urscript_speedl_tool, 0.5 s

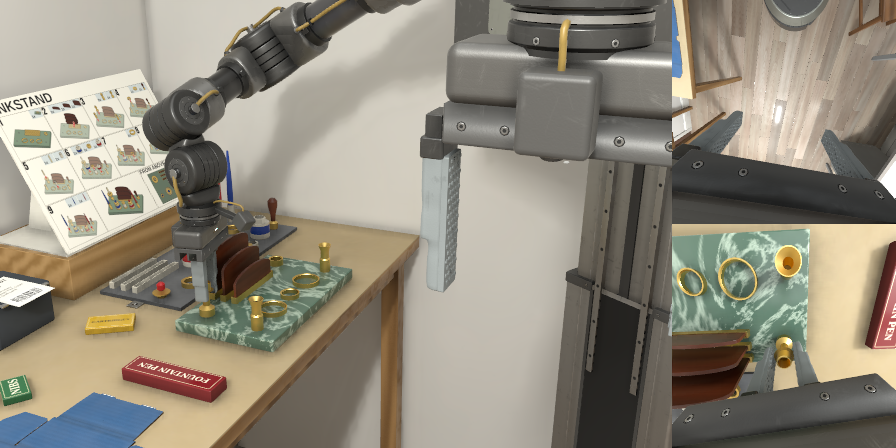R -220 529 1149, 0 100 0, -24 0 -97, 25. L 109 165 358, 0 100 0, 89 0 -45, 110. Base. Camera 1398, 0 34 94, 100 1 0

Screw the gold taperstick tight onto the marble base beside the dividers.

speedl(in_tool([0.000, 0.000, 0.000, 0.00, 0.00, 0.00]), a=5) # right
rq_move(163) # right
speedl(in_tool([0.000, 0.000, 0.000, 0.00, 0.00, 0.00]), a=5) # left
rq_move(0) # left
set_base([0.000, 0.000, 0.000])
